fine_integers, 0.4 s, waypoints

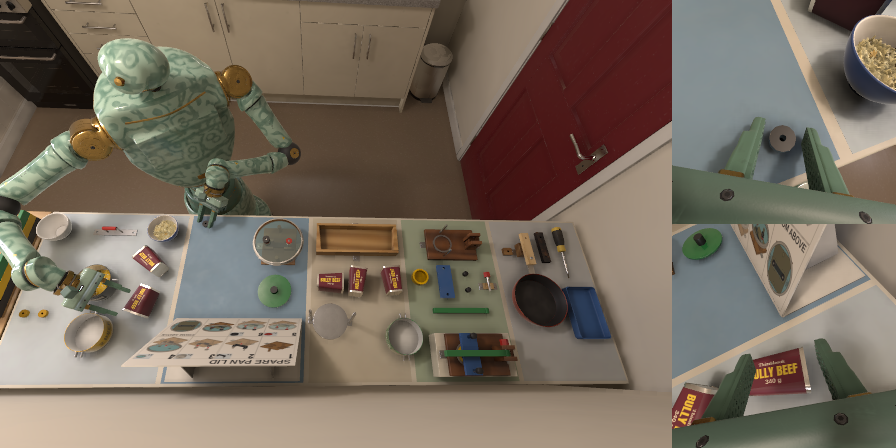R 519 -401 141, 54 45 -71, 65 -76 1, 60. L 342 -87 24, 32 -62 -71, -89 -47 0, 38. Base. Camera 1009 -11 1139, -32 27 -91, 55 83 5
51900,-40130,14081,-25236,-9326,-10412,5975,34207,-8727,2403,22182,-13371,9045,3772,0,0,0

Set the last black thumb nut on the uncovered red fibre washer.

51906,-40115,14091,-25236,-9328,-10413,5975,34237,-8739,1752,22117,-13369,9198,3772,5,0,1
